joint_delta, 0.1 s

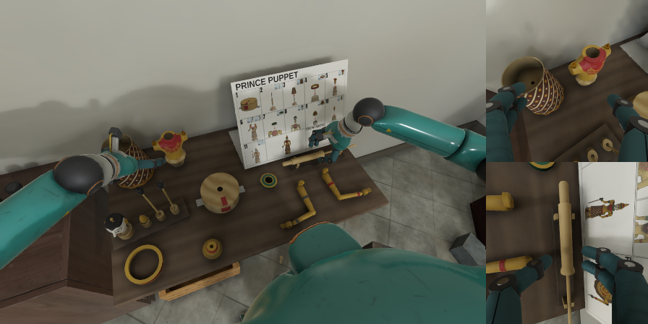R joints 58 56 -49 102 -113 75 -137, 511 -190 79, 23 19 -95, 96 13 25, 42, tips 0 -30 145, 12 29 146, -12 29 146. L joints 25 90 -23 120 -122 44 -58, 504 374 180, 68 -12 -73, -28 -95 -10, 116, tips 0 67 146, 12 -66 147, -12 -66 147. Torso joints 470. Base. Camera 87 169 709, 55 -13 -82, -18 -98 3

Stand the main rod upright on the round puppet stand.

R500500500500500500502499t500500500i500500500m500500500 L395531562456462377559499t500499500i500501500m500500500 B500500500
